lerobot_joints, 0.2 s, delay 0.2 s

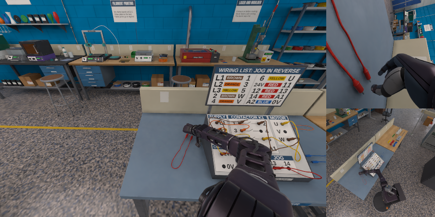R joints -6 66 -11 69 60 -16 -38, 425 -600 46, 19 -58 -80, 95 31 0, 15, tips 13 20 104, 13 59 105, 5 37 63, -8 34 55, -18 33 50. Torso joints 782. Base. Head -43 35. Camera 114 -65 670, 60 -56 -58, -69 -73 0
{"j1.pos": -5.9, "j2.pos": 66.0, "j3.pos": -10.8, "j4.pos": 68.7, "j5.pos": 60.3, "j6.pos": -16.1, "j7.pos": -37.5, "grip.pos": 18, "thumb_x.pos": 12.7, "thumb_y.pos": 20.4, "thumb_z.pos": 104.5, "index_x.pos": 12.9, "index_y.pos": 58.8, "index_z.pos": 105.4, "middle_x.pos": 4.6, "middle_y.pos": 36.7, "middle_z.pos": 62.8, "ring_x.pos": -8.1, "ring_y.pos": 34.2, "ring_z.pos": 55.1, "little_x.pos": -18.2, "little_y.pos": 33.1, "little_z.pos": 50.0, "t1.pos": 781.7, "forward.pos": 0.0, "left.pos": 0.0, "turn_left.pos": 0.0, "pan.pos": -43.2, "tilt.pos": 35.1}

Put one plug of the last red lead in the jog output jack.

{"j1.pos": -5.7, "j2.pos": 65.0, "j3.pos": -10.3, "j4.pos": 68.3, "j5.pos": 58.4, "j6.pos": -16.1, "j7.pos": -37.1, "grip.pos": 18, "thumb_x.pos": 12.3, "thumb_y.pos": 20.1, "thumb_z.pos": 104.5, "index_x.pos": 12.7, "index_y.pos": 59.3, "index_z.pos": 105.2, "middle_x.pos": 5.2, "middle_y.pos": 36.3, "middle_z.pos": 62.3, "ring_x.pos": -8.2, "ring_y.pos": 34.2, "ring_z.pos": 55.2, "little_x.pos": -17.9, "little_y.pos": 33.0, "little_z.pos": 49.6, "t1.pos": 781.7, "forward.pos": 0.0, "left.pos": -0.1, "turn_left.pos": 0.0, "pan.pos": -43.1, "tilt.pos": 35.1}
